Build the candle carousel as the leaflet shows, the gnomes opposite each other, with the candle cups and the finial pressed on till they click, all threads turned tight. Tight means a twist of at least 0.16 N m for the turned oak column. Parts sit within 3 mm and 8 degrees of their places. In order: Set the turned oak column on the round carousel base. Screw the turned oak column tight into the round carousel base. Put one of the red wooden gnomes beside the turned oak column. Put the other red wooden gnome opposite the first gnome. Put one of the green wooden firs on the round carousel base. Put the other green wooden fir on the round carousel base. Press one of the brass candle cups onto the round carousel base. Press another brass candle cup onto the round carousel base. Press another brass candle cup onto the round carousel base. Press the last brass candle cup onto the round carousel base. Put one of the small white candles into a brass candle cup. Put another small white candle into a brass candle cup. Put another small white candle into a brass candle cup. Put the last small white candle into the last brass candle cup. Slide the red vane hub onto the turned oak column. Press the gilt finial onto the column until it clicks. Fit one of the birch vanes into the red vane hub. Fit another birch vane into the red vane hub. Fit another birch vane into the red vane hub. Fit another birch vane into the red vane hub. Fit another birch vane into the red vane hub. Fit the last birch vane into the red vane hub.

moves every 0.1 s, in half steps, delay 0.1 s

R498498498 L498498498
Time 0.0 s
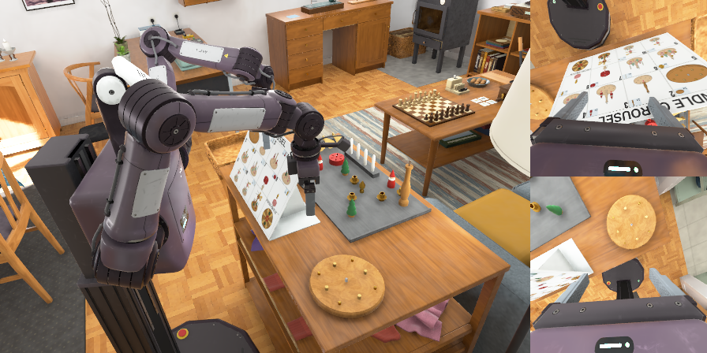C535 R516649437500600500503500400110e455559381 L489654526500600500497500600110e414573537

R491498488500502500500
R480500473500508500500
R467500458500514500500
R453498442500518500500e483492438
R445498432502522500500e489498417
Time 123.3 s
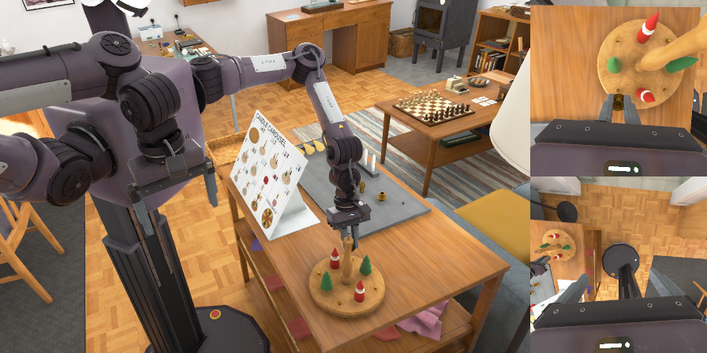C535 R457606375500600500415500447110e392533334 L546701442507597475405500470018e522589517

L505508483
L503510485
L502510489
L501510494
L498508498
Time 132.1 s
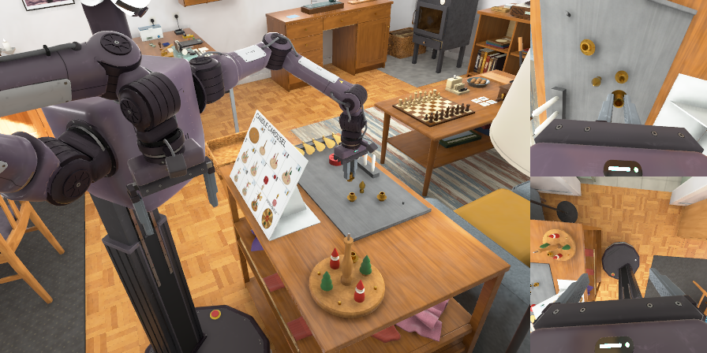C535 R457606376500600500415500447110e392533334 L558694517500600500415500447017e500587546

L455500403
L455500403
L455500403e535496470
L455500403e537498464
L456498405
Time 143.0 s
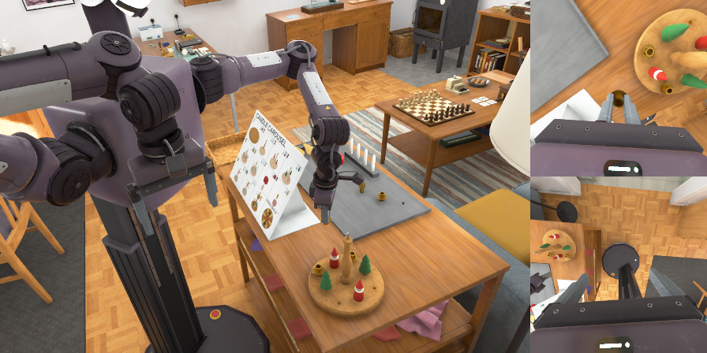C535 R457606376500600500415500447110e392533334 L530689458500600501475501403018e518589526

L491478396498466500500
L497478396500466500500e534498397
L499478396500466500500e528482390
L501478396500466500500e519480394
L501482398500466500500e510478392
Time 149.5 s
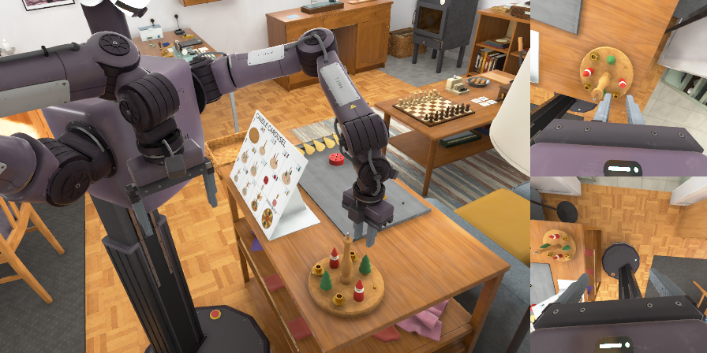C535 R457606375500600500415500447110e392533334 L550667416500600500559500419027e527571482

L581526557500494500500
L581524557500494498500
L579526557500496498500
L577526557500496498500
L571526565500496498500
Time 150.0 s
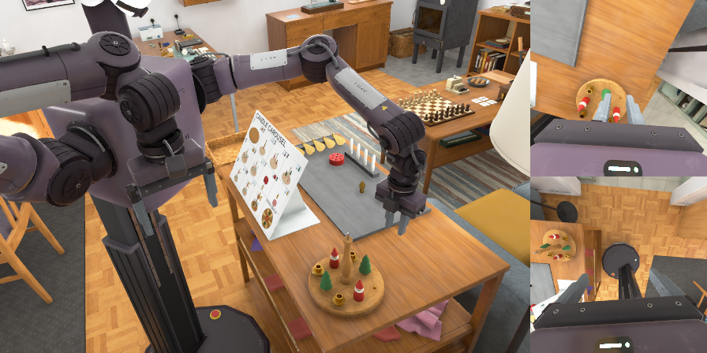C535 R457606375500600500415500447110e392533334 L573674431499600500563500422027e528576484

L562526573500496498500
L546528584502496500500
L529526590500494500500e501532526
L512526596500494498500
L499526602500496498500
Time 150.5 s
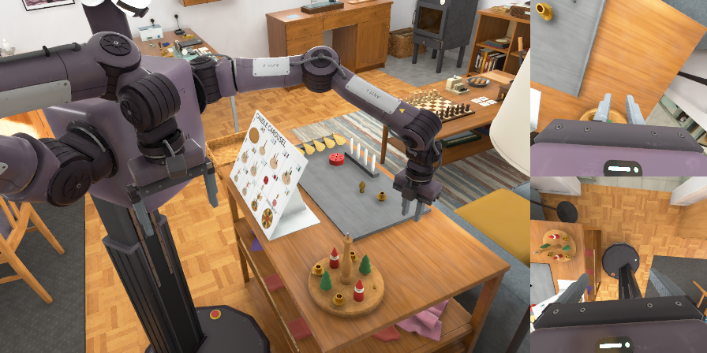C535 R457606375500600500415500447110e392533334 L589682452499600500566500425027e529584487

L493524602500496500500
L490524600500496500500
L491526596500496500500
L492524598500494500500
L492524598
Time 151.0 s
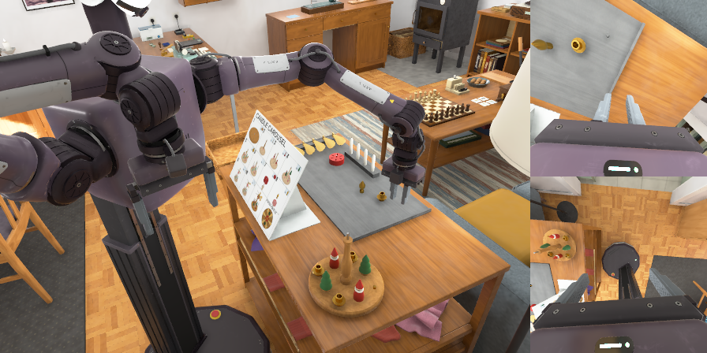C535 R457606376500600500415500447110e392533334 L588690481499600499569500428027e526586506

L490524598502496498500
L490520590500496498500
L492518579500496500500
L495514562
L494508542500498500500
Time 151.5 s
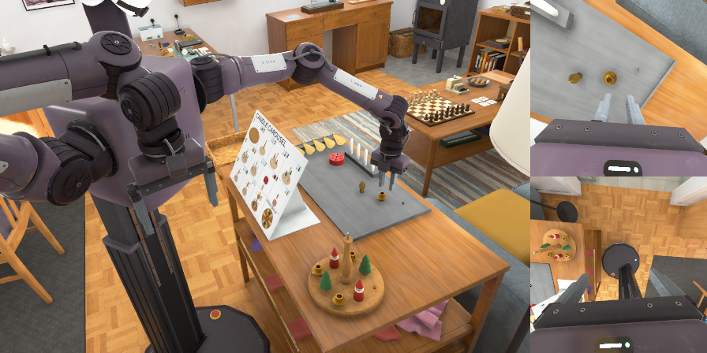C535 R457605376500600500415500447110e392533334 L587697507500600499572500431027e522590518

L494504522
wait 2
L498496498
hold
L497496496
L495496495
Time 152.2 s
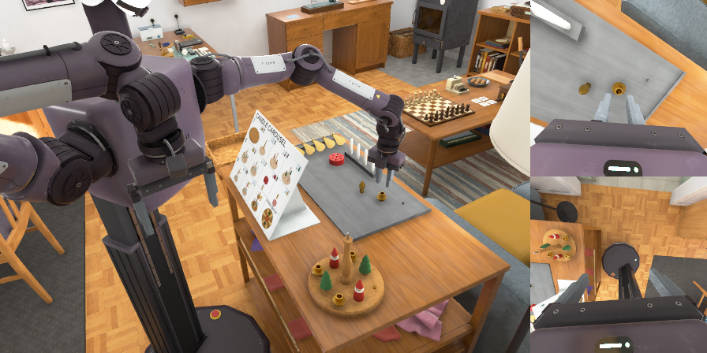C535 R457606376500600500415500447110e392533334 L587699513500600499573500431027e521591519

hold
hold
L498508498
L498524498502500500500
L496536499
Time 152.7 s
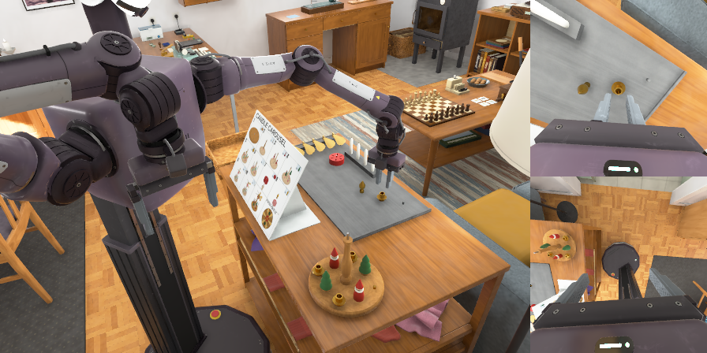C535 R457606376500600500415500447110e392533334 L586700512500600499573500431027e521591519

L496542499
L496542499
L496534501
L496522501
L498512498
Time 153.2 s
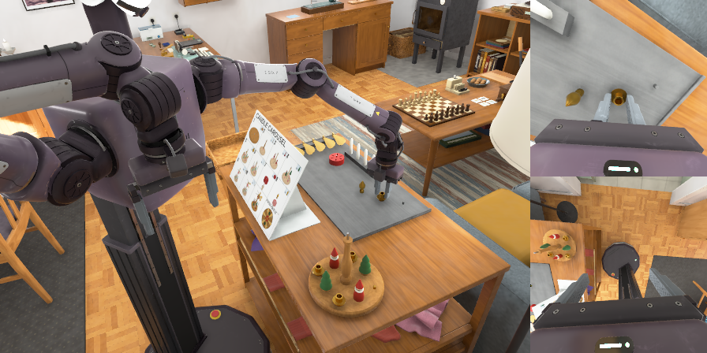C535 R457606376500600500415500447110e392533334 L586711512500600500573501431027e522599514

hold
hold
L496500501
L496500501500500500473
hold
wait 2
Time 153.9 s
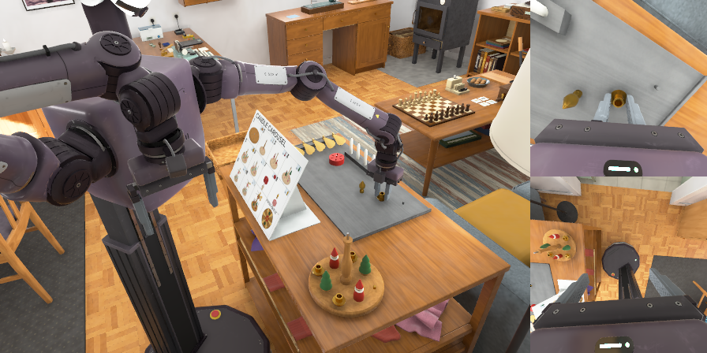C535 R457606376500600500415500447110e392533334 L586712512500600500573500431027e522600512

hold
hold
hold
hold
L496484501
L495468497502498500500
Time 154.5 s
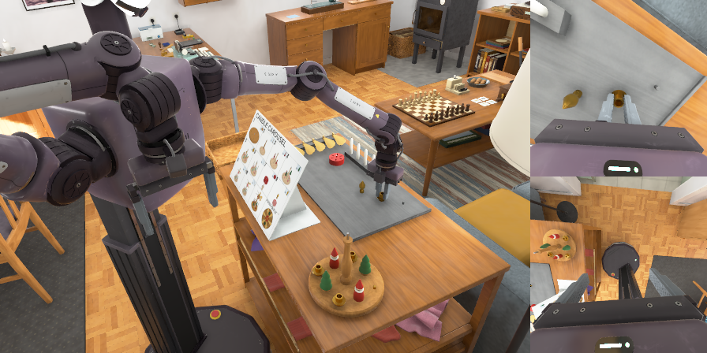C535 R457606376500600500415500447110e392533334 L586712512500600500573500431017e522600512

L498452482500490500500
L500446461500482500500
L500458433500474500500
L501476408500468500500
L504490399500466500500
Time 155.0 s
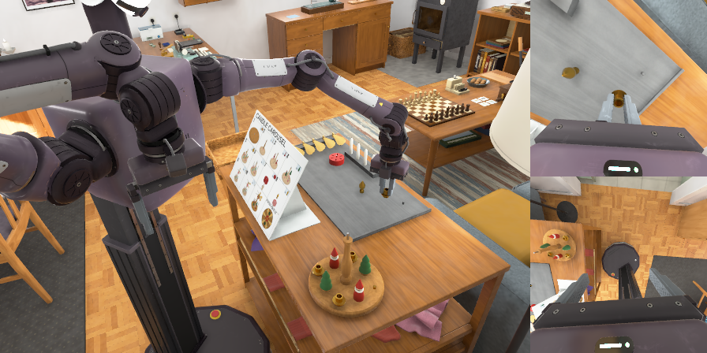C535 R457605376500600500415500447110e392533334 L587701501500600500583500444017e523594515

L504498399500466500500
L504500401500466500500
L502498402500466500500
L496496401500466500500
L489498400500466500500
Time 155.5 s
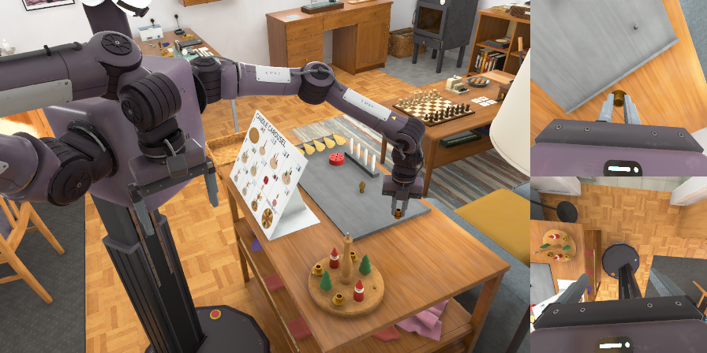C535 R457606376500600500415500447110e392533334 L589701473500600500597500475017e526597500

L482498402500466500500
L472498404502466498500
L459498409500466500500
L449498413500466500500
L446498417500466500500e496504470
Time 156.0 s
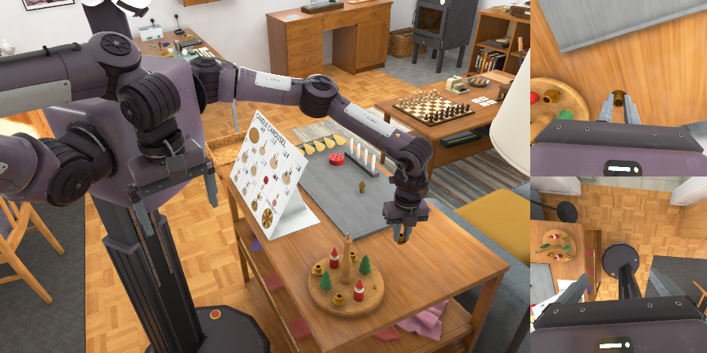C535 R457606375500600500415500447110e392533334 L582701446500600500600500508017e527601486

L444498418498468500500
L442498418500466500500
L440498418500466500500
L445498424500468500500
L454498434500472500500
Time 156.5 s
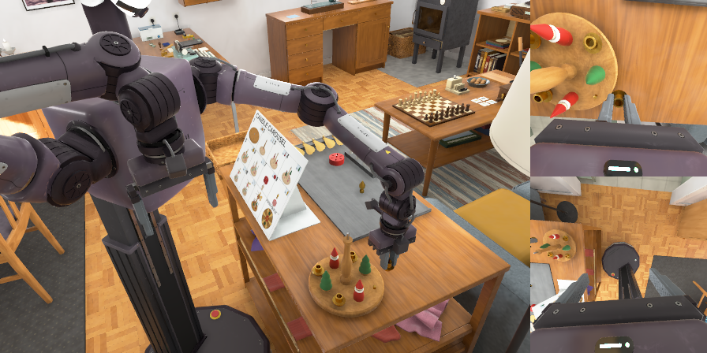C535 R457606375500600500415500447110e392533334 L566701422500600500592500539017e526603478

L463500450500478500500
L473500467500486500500
L485498485498492500500
hold
L498498502
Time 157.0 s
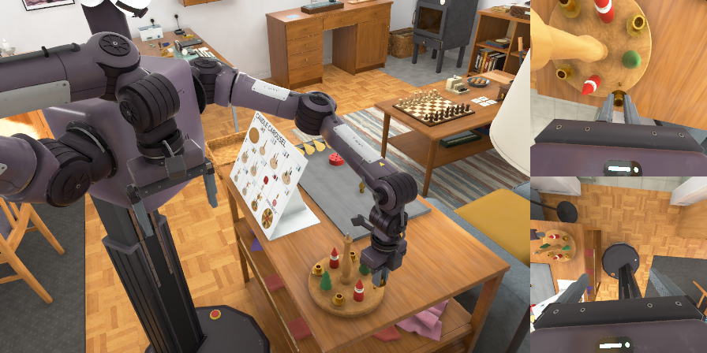C535 R457606375500600500415500447110e392533334 L559701412500600500585500553017e524606471

hold
hold
hold
L499498504
hold
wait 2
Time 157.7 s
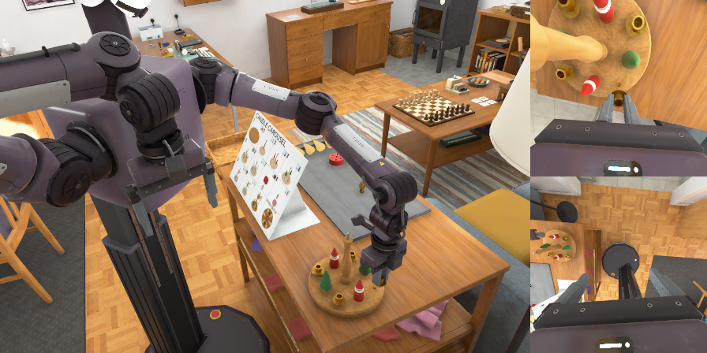C535 R457606375500600500415500447110e392533334 L559701412500600500585500553017e524606471

L495502507
L493506514
L491510516
L491512514
L492512510
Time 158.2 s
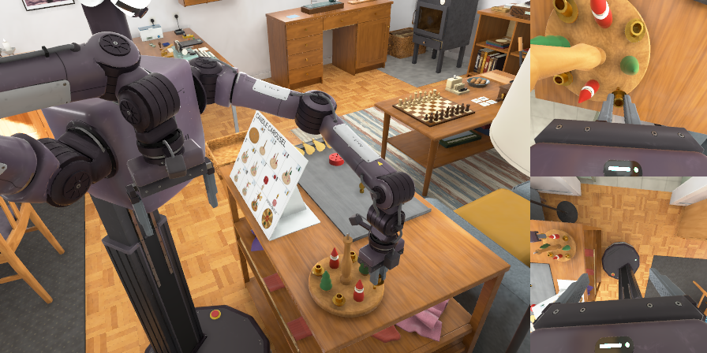C535 R457606375500600500415500447110e392533334 L558703414500600500585500553017e524607474

L495512507
L499510504
L498508502
L498506500
L498506500
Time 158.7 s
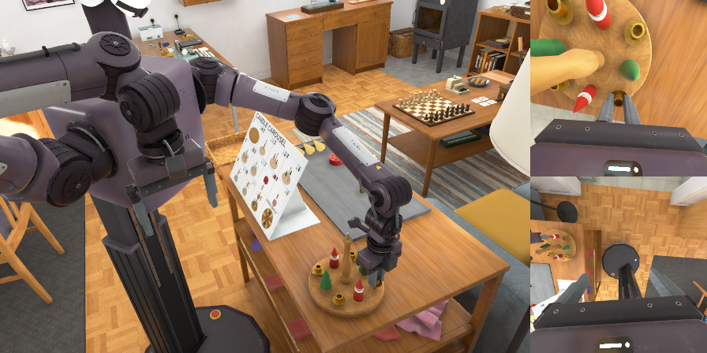C535 R457606375500600500415500447110e392533334 L558707415499600500585500553017e523608474

hold
hold
hold
L496500501
L496494501
L498492502
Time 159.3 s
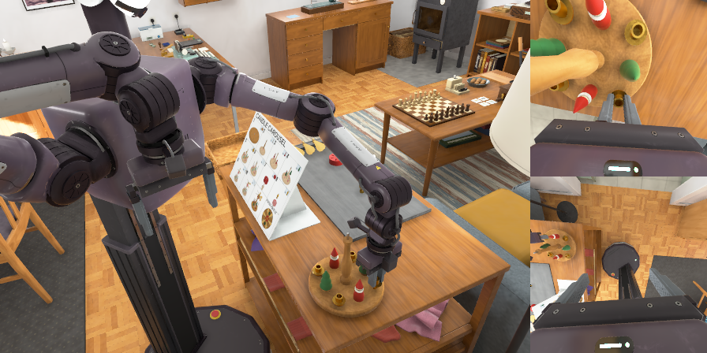C535 R457606375500600500415500447110e392533334 L558707415500600500585500553017e523608474

hold
L496496501
L496498499
L496500499
L498504500
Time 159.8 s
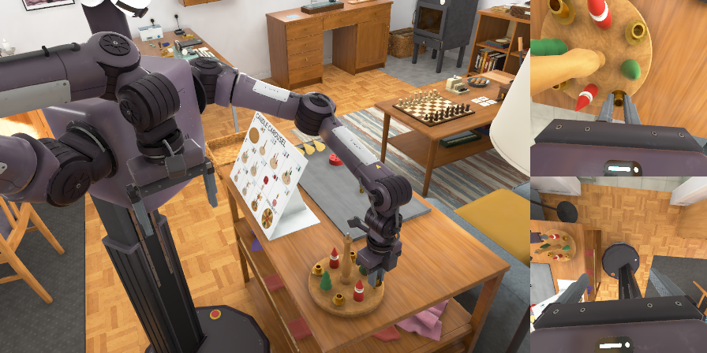C535 R456606375500600500415500447110e392533334 L558706415500600500585500553017e524608474

L498506502
L498506502
L498504502
hold
hold
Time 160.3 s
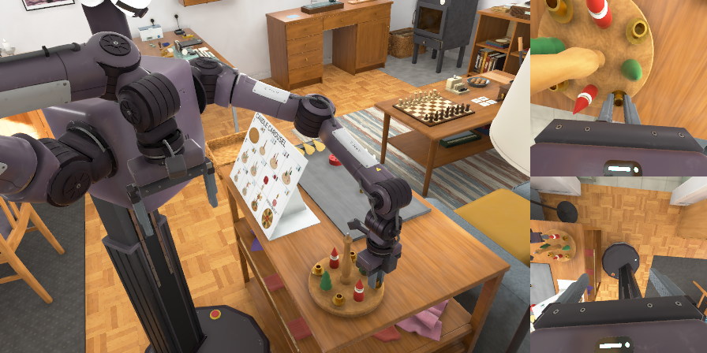C535 R457606375500600500415500447110e392533334 L558708415499600500585501553017e523609473

L498504502
L498512502
L498512502
L498514502
L498518502
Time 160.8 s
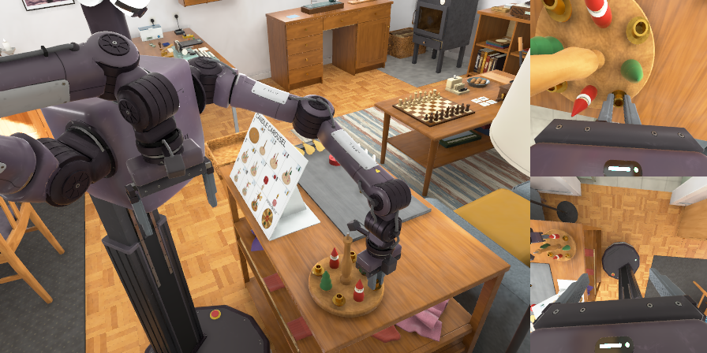C535 R456606375500600500415500447110e392533334 L558709415500600500585500553017e523609473

L498522502
L498522502
L498524502
hold
L498524502500500500500
hold
